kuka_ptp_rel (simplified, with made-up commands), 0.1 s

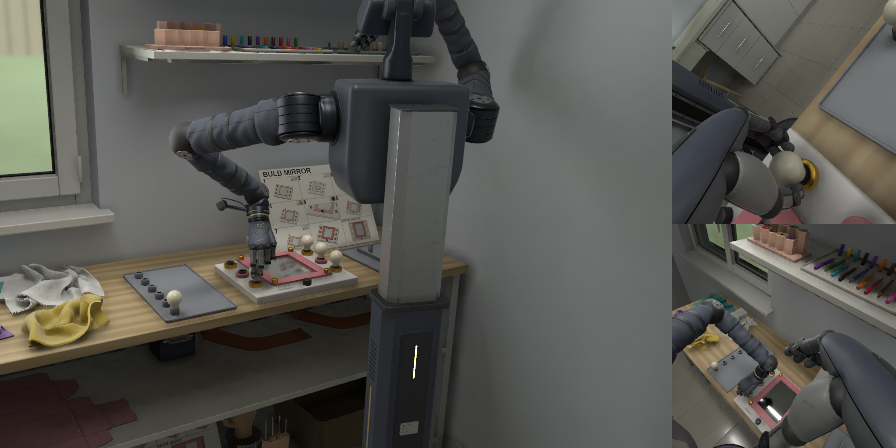R joints 104 28 -33 113 -68 97 -109, 287 -28 1459, -33 38 -87, 76 65 0, 96, tips 15 -12 123, 21 106 124, 4 106 125, -13 107 122, -28 104 102. L joints 70 47 -114 96 99 -80 -137, 334 269 833, 0 0 -100, 100 -6 0, 33, tips 15 -23 125, 24 -71 125, 6 -71 126, -10 -40 66, -21 -39 60. Torso joints 799. Base. Camera -1414 618 1503, 91 -30 -28, -30 -95 5

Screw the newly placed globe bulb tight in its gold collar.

R: PTP_REL {A1 -0.14, A2 0.05, A3 -0.02, A4 0.31, A5 -0.06, A6 -0.12, A7 0.12}
L: PTP_REL {A1 0.56, A2 -0.33, A3 -1.10, A4 -0.03, A5 0.09, A6 0.55, A7 -0.64}
L: GRIP(16.7)
L: SET_thumb({thumb_x 0.9, thumb_y -10.4, thumb_z -1.9})
L: SET_index({index_x -1.0, index_y 2.3, index_z -1.0})
L: SET_middle({middle_x -0.2, middle_y 4.5, middle_z -1.8})
L: SET_ring({ring_x 0.0, ring_y 0.5, ring_z -1.3})
L: SET_little({little_x -0.3, little_y 0.0, little_z -1.2})
SET_torso({t1 1.5})
